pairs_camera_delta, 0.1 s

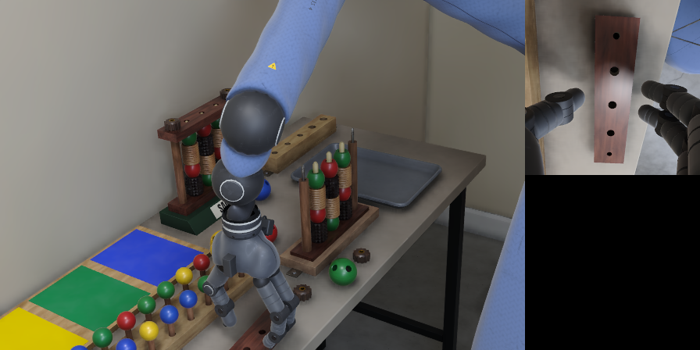R -18 239 1247, 7 89 46, 85 19 -49, 63, tips 0 -43 177, 15 42 178, -15 42 178. Base. Camera 840, -7 -89 -46

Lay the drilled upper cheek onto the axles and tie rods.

position x=+2 y=+16 z=+8 rotation rx=+0.0 ry=-0.5 rz=+0.2 grip=+1 thumb thumb_x=+0 thumb_y=+0 thumb_z=+0 index index_x=+0 index_y=+0 index_z=+0 middle middle_x=+0 middle_y=+1 middle_z=+0 | base forward=+0 left=+0 turn_left=+0.0
